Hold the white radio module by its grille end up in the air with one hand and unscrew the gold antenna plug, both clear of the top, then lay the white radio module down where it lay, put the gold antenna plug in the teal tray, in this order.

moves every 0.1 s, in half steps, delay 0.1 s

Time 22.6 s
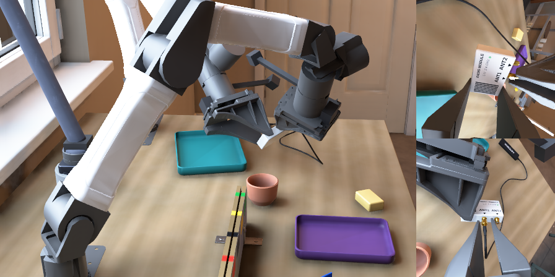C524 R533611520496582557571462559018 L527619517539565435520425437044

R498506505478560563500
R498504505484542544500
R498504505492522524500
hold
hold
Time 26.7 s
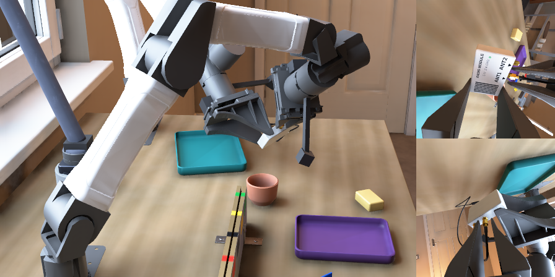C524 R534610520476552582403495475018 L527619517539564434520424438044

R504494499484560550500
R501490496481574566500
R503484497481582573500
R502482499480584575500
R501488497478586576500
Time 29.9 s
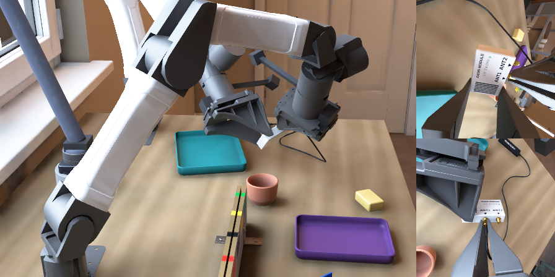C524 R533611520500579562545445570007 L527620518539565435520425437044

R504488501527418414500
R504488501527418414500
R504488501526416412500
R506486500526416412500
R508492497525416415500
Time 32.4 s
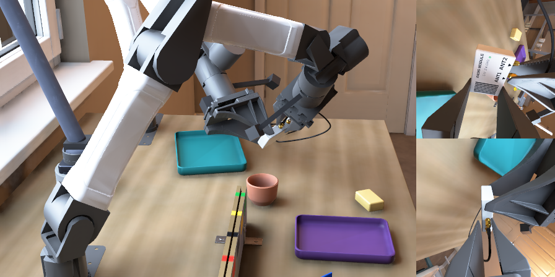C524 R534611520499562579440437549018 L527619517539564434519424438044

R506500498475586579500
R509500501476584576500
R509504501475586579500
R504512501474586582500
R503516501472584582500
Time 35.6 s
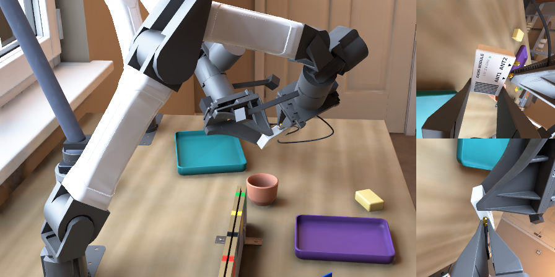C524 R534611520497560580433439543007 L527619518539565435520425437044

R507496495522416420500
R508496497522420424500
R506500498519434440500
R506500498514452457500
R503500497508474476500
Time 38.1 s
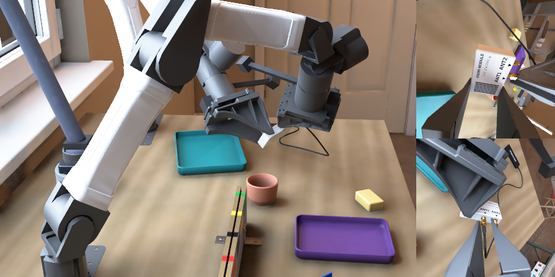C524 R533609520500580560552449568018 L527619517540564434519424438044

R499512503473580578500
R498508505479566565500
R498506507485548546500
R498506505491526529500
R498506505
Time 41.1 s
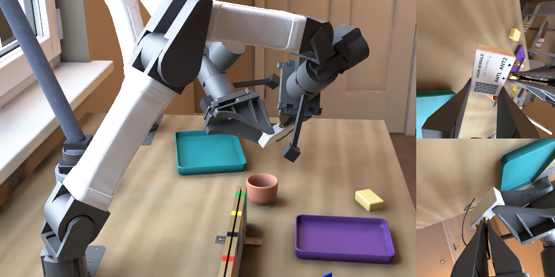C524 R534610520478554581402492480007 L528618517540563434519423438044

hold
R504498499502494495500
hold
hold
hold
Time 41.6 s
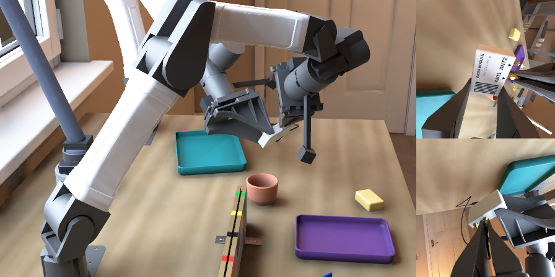C524 R534610520476554581404500472007 L528618517540563434519423438044

hold
R506498498501500502511
hold
R504498499
hold
R502500499499504504500
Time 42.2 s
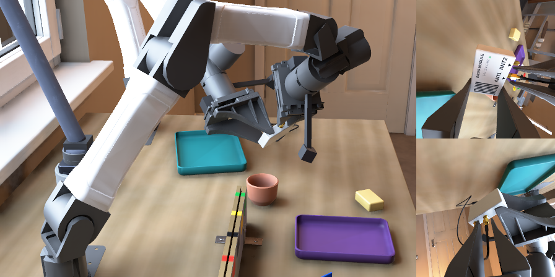C524 R534609520476554581404500472018 L528618517540563434519424438044

R500498500497518514500
R503494501491538529500
R502494495485560548500
R504486494482576562500
R501482497483584570500
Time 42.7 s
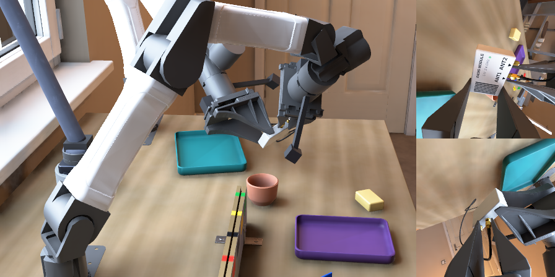C524 R535611519486556582404472503018 L528618517540563434519424438044

R501482497481584573500
R498490494481586577500
R500494494479588578500
R504500494477588578500
R508500497477586578500
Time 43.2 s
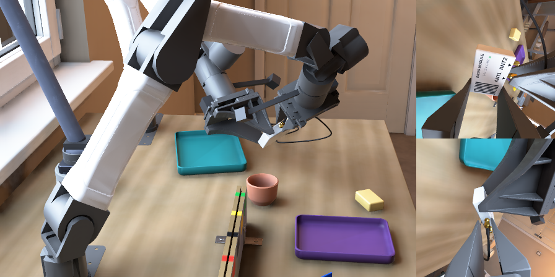C524 R534611519502567574467431564018 L528618517540563434519424438044

R508500499476586576500
R510504503474586577500
R504512501473586580500
R503516501472586582500
R500516500473582580500
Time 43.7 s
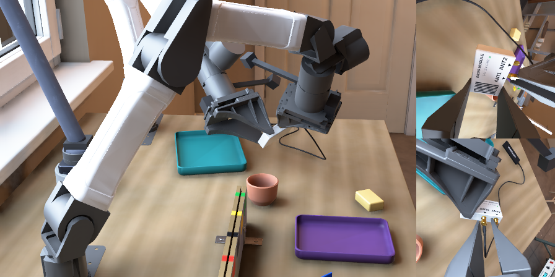C524 R534609520501580560552449568018 L528618517540563434519424438044

R501510504477574572500
R499506504482558555500
R498504505488538538500
R496504506493518522500
R496506506497504510500
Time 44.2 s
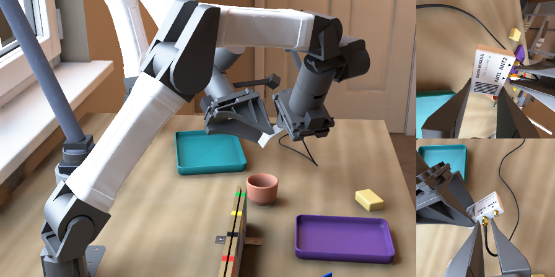C524 R533610520486586549596499528018 L528618517540563434519424438044

hold
hold
R496506506499500504482
hold
hold
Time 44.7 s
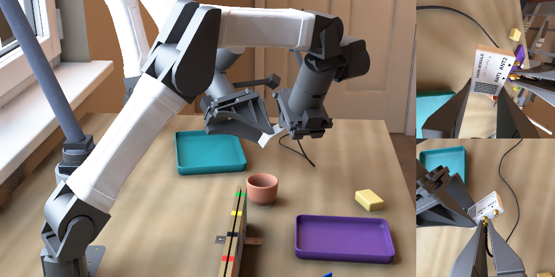C524 R533610520485586549596501527007 L528618517540563434519424438044

hold
R499504504501494497500
R503496501506482481500
R504492501512464462500
R504492501517442441500
R504490499522428426500
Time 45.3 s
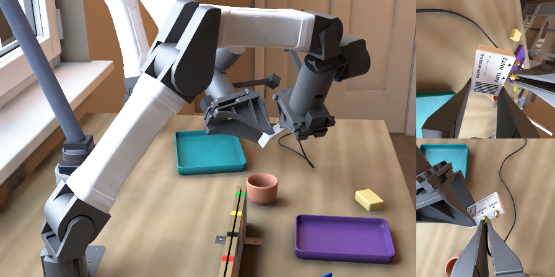C524 R534610520490585551589485542007 L527619517540564434520424438044

R504488501525420417500
R503488501527416414500
R506488498527418414500
R506488498527416414500
R506488498527416414500
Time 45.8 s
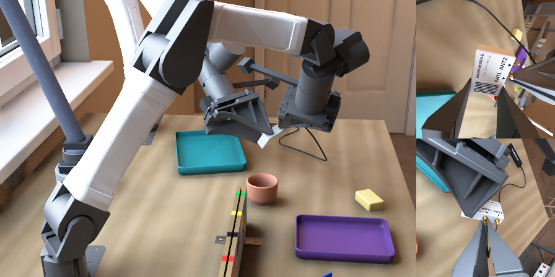C524 R534610520504575566516434574007 L527619517539564434520424438044

R506486498525416415500
R506484498525416415500
R508486497525416415500
R508492497523416417500
R506496498522418420500
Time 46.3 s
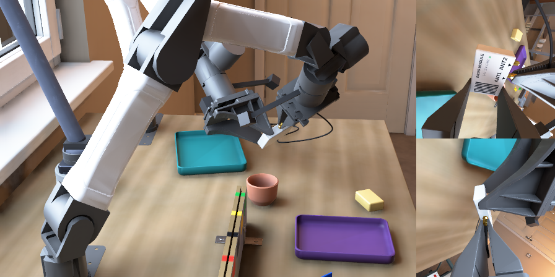C524 R534610520495559580426444537007 L527619517539564434520424438044

R508494497521416422500
R508496497520424431500
R504498499516442450500
R504500499511462466500
hold
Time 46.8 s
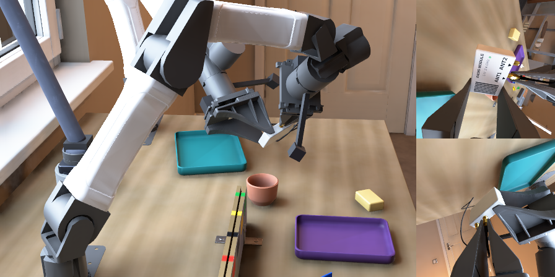C524 R534609519477554581403495476007 L528618517540563433519423439044

R504500499502494495500
hold
hold
R504500499
hold
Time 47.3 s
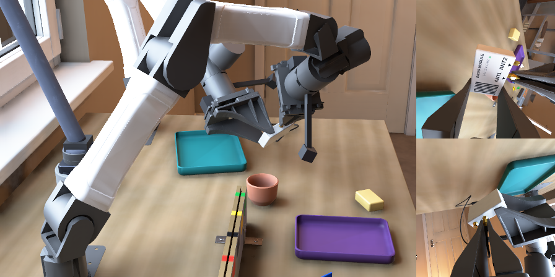C524 R534609519476554581404500471007 L528618517540563433519423439044

R504500499501500502511
hold
hold
hold
R502500499499506504500
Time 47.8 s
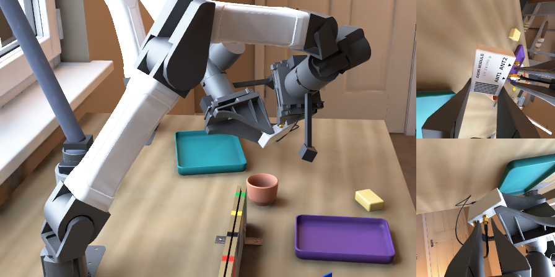C524 R534609519476554581404500471018 L528618517540563434519423438044

R501496502497518514500
R501494502491536529500
R499492496485560548500
R501486496482576562500
R501482497482584568500
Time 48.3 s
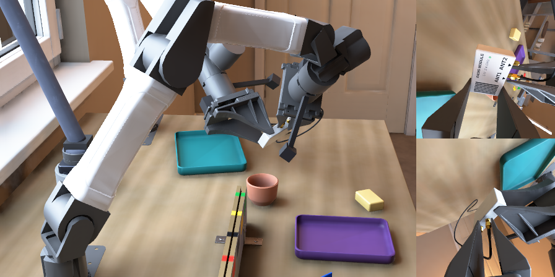C524 R534610519488556582406466509018 L528618517540563434519424438044

R500484500481586573500
R498490494479588578500
R496496495479586578500
R501500497477586578500
R502502499477586578500
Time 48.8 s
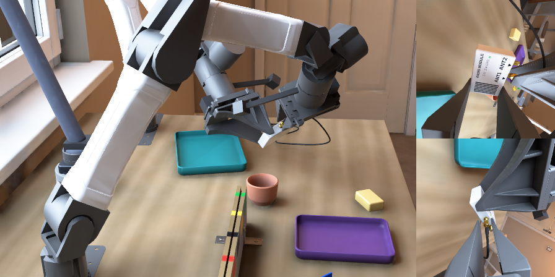C524 R534610519503569573475430567018 L528618517540563434519424438044

R505502502475586579500
R505508502475586579500
R505514502473586580500
R500516500471584580500
R501514502473582578500
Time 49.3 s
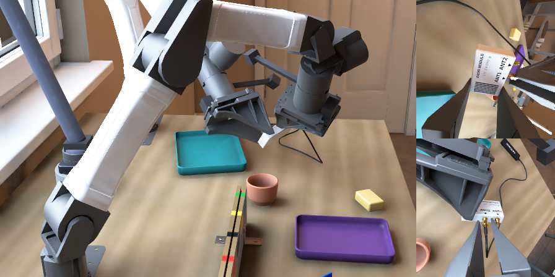C524 R533610520498583556567460562018 L528618517540563434519424438044

R499510504474574571500
R498506505482558555500
R498504505488536538500
R498506505495518521500
hold
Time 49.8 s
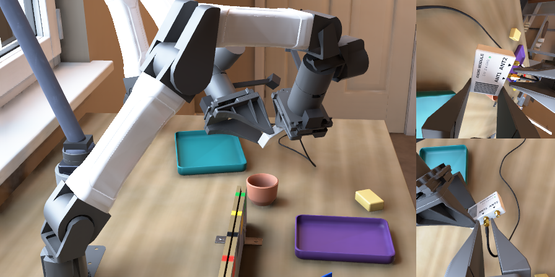C524 R533610520485586549596500528018 L528618517540563434519424438044

hold
R497506503499500503482
hold
hold
hold
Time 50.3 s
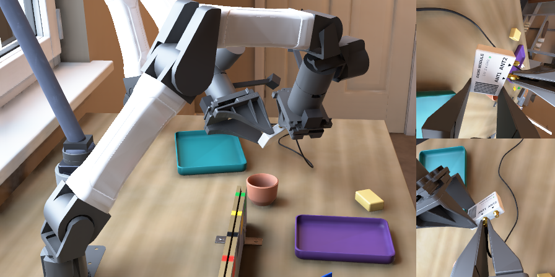C524 R533610520485586549596501528007 L527619517540563434519424438044

hold
R499500503503490490500
R504494499508476474500
R506492498515454452500
R504492499520434431500
R506490500524422419500
R506488500527418416500
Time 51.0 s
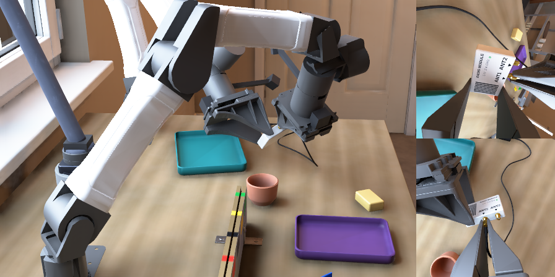C524 R533610520495584554575467557007 L527619517539564434520424438044

R506488500527418414500
R506488500527416414500
R508488499527416414500
R508486499527416414500
R508484499526416412500
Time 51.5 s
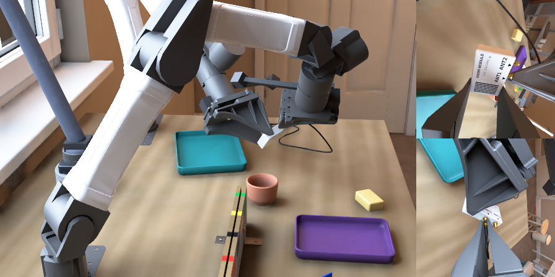C524 R534610520503570571486430570007 L527619518539564435520424438044

R510482499525418415500
R509486497525416415500
R509494497523416417500
R509494497523418422500
R509492497522418424500
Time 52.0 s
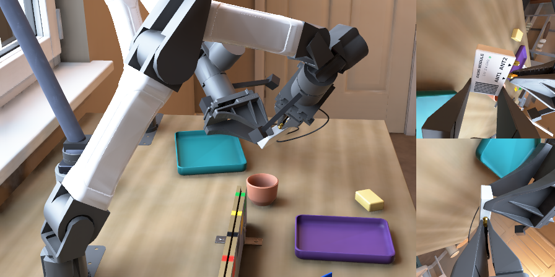C524 R534610520489556582410459516007 L527619517539564434520424438044

R508496497518434438500
R506498498514452457500
R504498499508472476500
hold
hold
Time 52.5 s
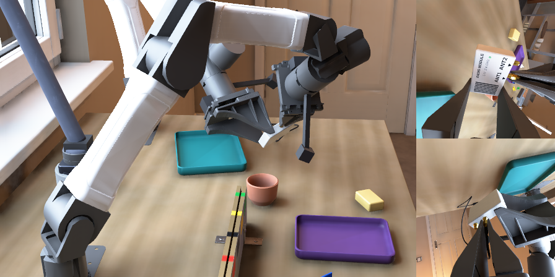C524 R534609520476554581404499472007 L528618517540563433519423439044

R504498499501500502511
hold
hold
R504500499499512509500
R504496499494526519500
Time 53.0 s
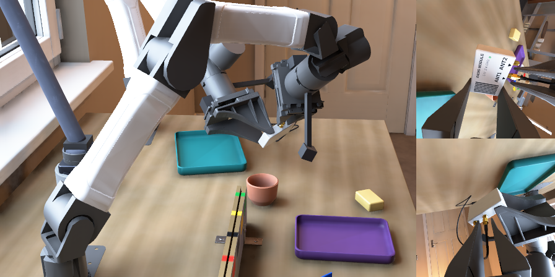C524 R534609520476554581404499472018 L528618517540563434519424438044

R501496497488550538500
R501490496482570557500
R502482495482584568500
R505480496483588572500
R501486496482588574500
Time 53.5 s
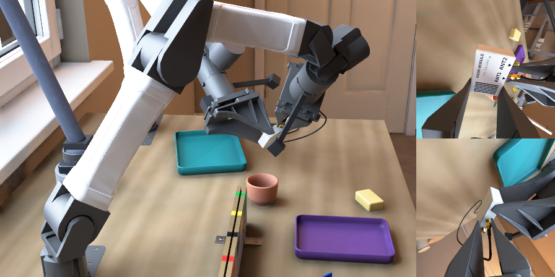C524 R534610519493558581414455524018 L528618517540563434519424438044

R500492494479586578500
R502498495477588578500
R506502498477588578500
R511502500476588576500
R511504502477586578500
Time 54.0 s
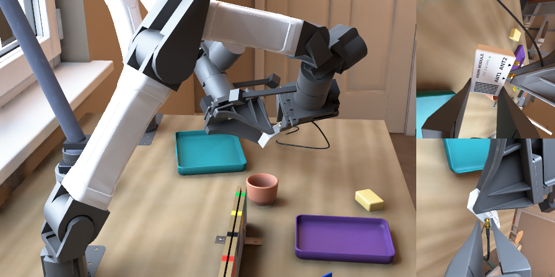C524 R533610519504572569495431572018 L528618517540563434519424438044

R509510501475586579500
R503514501474586582500
R502514499473584580500
R500512500473580578500
R501508502477568566500
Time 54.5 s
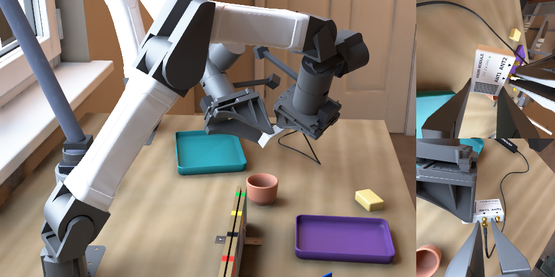C524 R533610520496584555574465558018 L528618517540563434519424438044

R499506503483548548500
R497506503490526527500
hold
hold
R499506504499500504482
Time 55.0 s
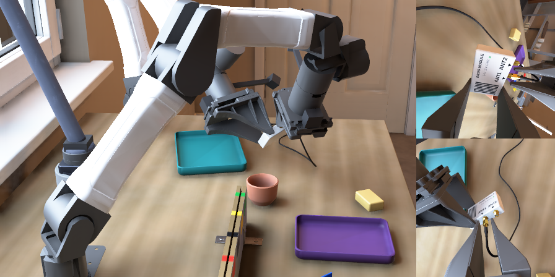C524 R533610520485586549596500528018 L528618517540563434519424438044

hold
R498506505
hold
R498506505501500502500
R501500502505490490500
R506494498509476471500
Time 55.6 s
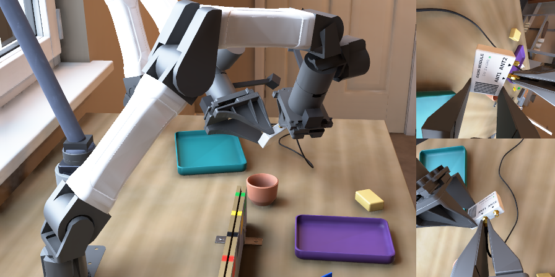C524 R534610520486586549595499530007 L527619517540564434519424438044

R504492501516452450500
R504490501522434431500
R506488500526422418500
R506486500528416413500
R506486500527416414500
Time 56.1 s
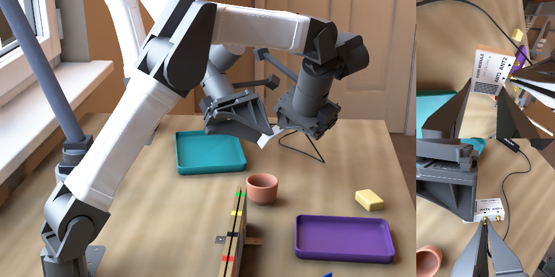C524 R534610520500581559552449569007 L527619518539564434520424438044

R506486500527416414500
R508486499526416412500
R508486497526416412500
R510480499528416411500
R513476500525418415500
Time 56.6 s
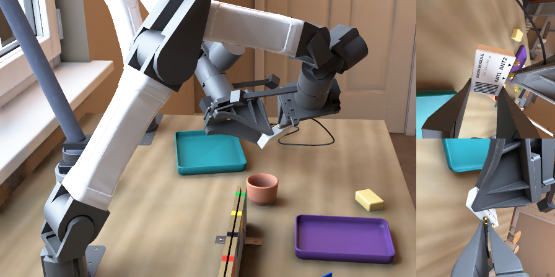C524 R534610520501565576455432558007 L527619518539564434520424438044

R510480499522434431500
R508484499516452450500
R508486497509472471500
R508486497505488485500
hold
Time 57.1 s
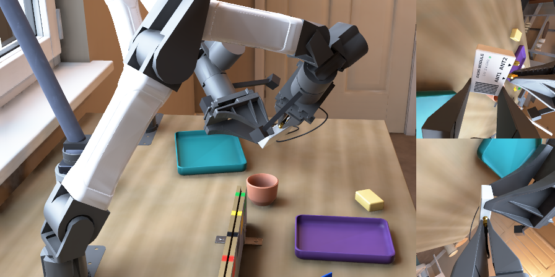C524 R534609519494558581418451529007 L527619517540564434519424438044

hold
R506490500501500497511
hold
hold
hold
